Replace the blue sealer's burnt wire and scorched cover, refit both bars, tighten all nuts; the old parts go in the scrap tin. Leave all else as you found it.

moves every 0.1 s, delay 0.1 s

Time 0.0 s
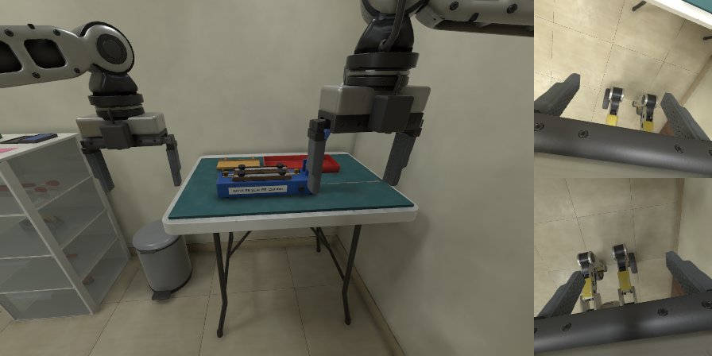C526 R529538316500600500598500518110e593496286 L440549336500600500598500518110e403507275 E490527

hold
R500498500 L500498500
R500493500e500493500 L500493500e500493500
R500486500e500485500 L500486500e500485500
R500480500e500480500 L500479500e500480500
R500475500e499478500 L500475500e501478500
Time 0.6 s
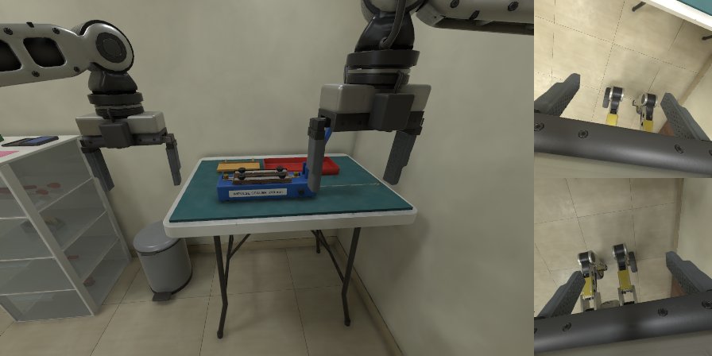C526 R529537316500600500598500518110e593496286 L440549336500600500598500518110e403506275 E490527

R500474500e499478500 L500474500e501477500
R500477500e500479500 L501477500e501478500
R500480500e500479500 L500480500e500480500
R500481500e500479500 L500481500e500480500
R500481500e500480500 L500481500e500480500
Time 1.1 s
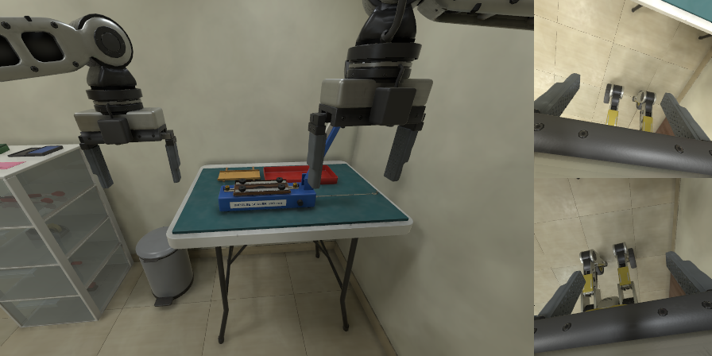C527 R529536316500600500598500518110e593497286 L440547336500600500598500518110e404507275 E490527

R500481500e500480500 L500481500e500480500
R500480500e500480500 L500480500e500480500
R500480500e500480500 L500480500e500480500
R500480500e500480500 L500481500e500481500
R500481500e500481500 L500481500e500481500
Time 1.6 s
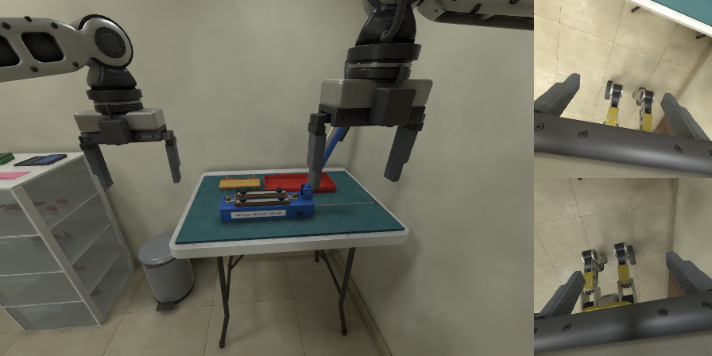C526 R529536316500600500598500518110e593497286 L440547336500600500598500518110e404507275 E490527

R500484500e501482501 L500484500e499482500
R500490500e502486501 L500490500e498486500
R500497500
hold
hold
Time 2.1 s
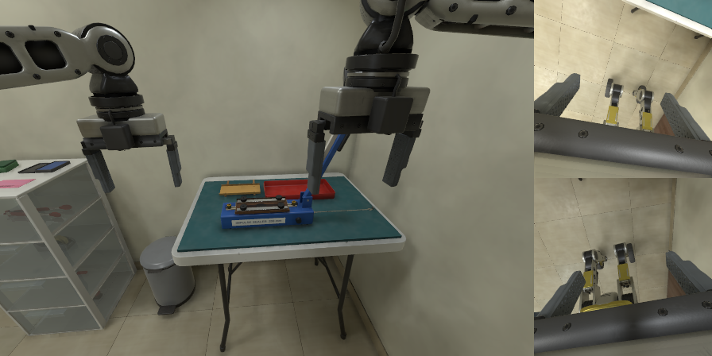C526 R529538316500600500598500518110e593496286 L440550336500600500598500518110e403507275 E490526

hold
hold
B502500499
B508500497
B517500492
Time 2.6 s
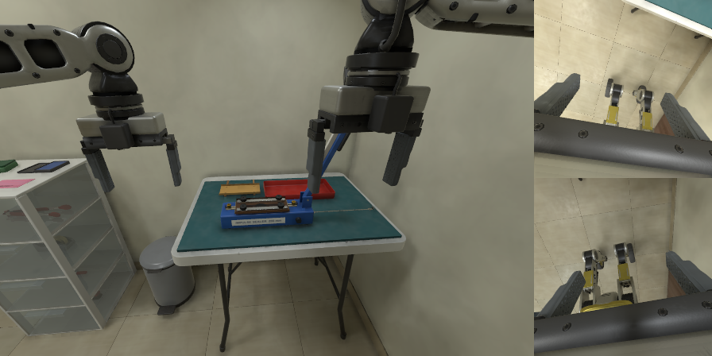C526 R529538316500600500598500518110e593496287 L440549336500600500598500518110e403507276 E490526

B528500487
B539499483
B548499480
B554499476
B559499473
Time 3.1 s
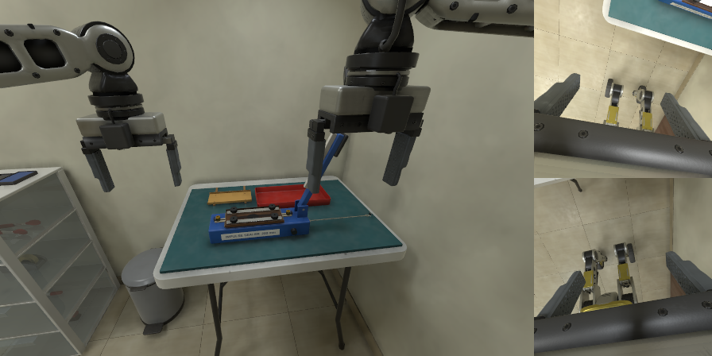C526 R529538316500600500598500518110e593496286 L440549336500600500598500518110e403507275 E490526

R501500500 B564498472
B567498471
B567498470
B566498471
B563498472
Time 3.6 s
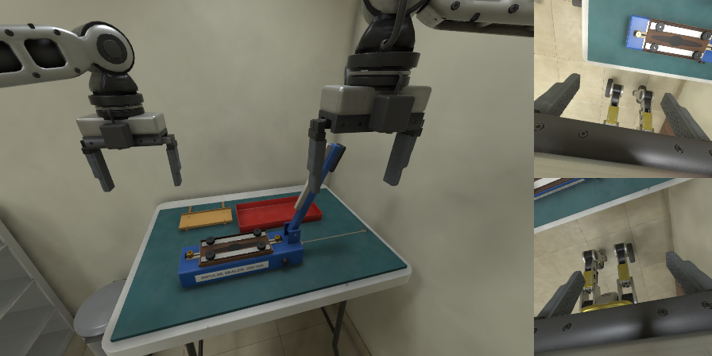C527 R529538316500600500598500518110e593496286 L440549336500600500598500518110e403507275 E490527

B559499474
B553499476
B546499479
B537499483
B528500488
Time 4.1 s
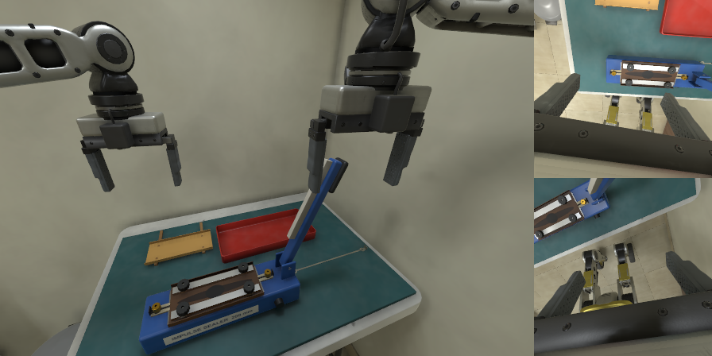C527 R529538316500600500598500518110e593496286 L440549336500600500598500518110e403507275 E490527

R499499499 B518500492
B507500496
B501500490
B499500474
R501500500 B500500457
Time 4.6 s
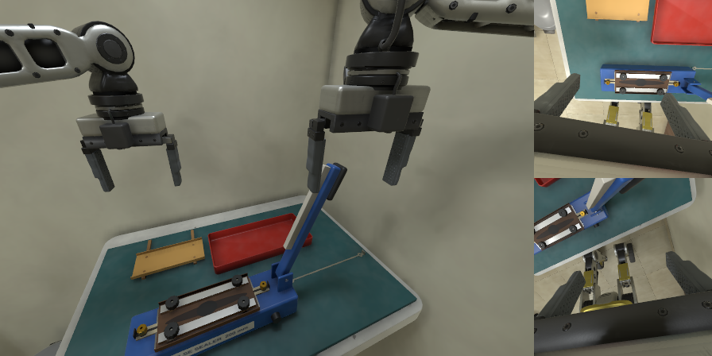C526 R529538316500600500598500518110e593496286 L440549336500600500598500518110e403507275 E490526

L502500501 B500500451
B500500457
R500500499 L500500500 B500500473
hold
L498501500
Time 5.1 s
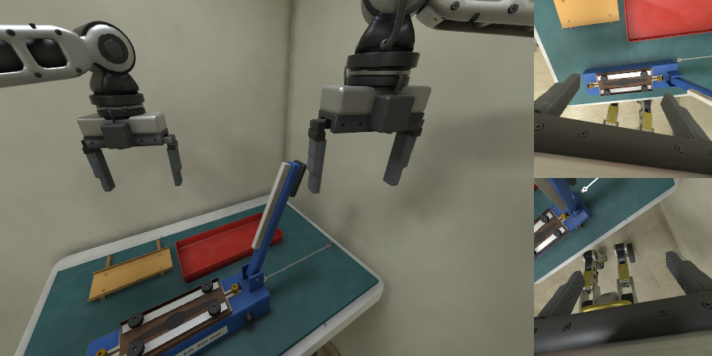C526 R529538316500600500598500518110e593496286 L440549336500600500598500518110e403507275 E490527

R499500500
hold
hold
E501501
E515516
E540542
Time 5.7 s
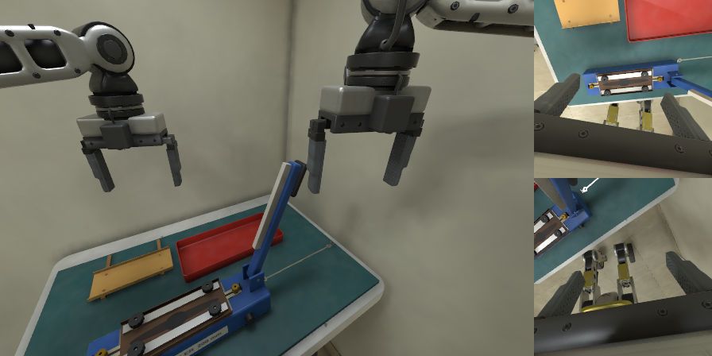C527 R529538316500600500598500518110e594496286 L440549336500600500598500518110e403507276 E490527

E564567
E572576
E559562
hold
hold
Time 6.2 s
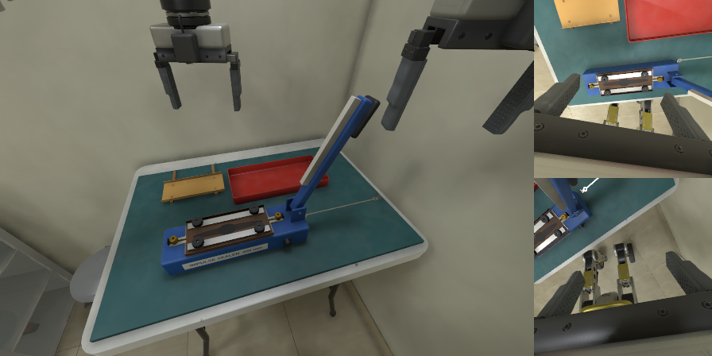C545 R554531304500600500599500488110e606490256 L474543350500600500599500488110e421500303 E507545

hold
hold
hold
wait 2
L498506495500513500460
L497513490500528500460
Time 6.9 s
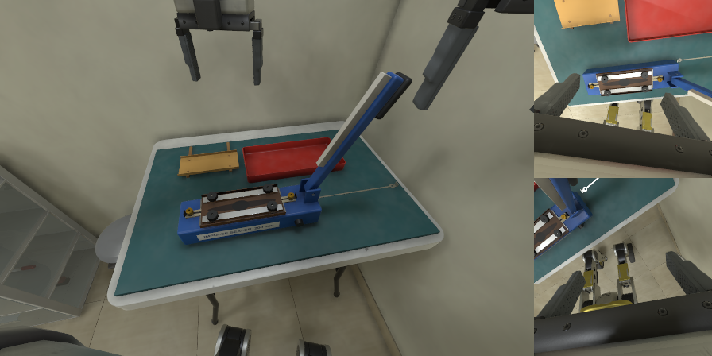C547 R556531303500600500599500485110e607489253 L478542351500600500598500482108e422500306 E509547

L495520486500542500460
L494524483500551500467e481513499
L494525481500555500500e481513498
L494526480500556500500e482516498
L494526481500557500500e483517498
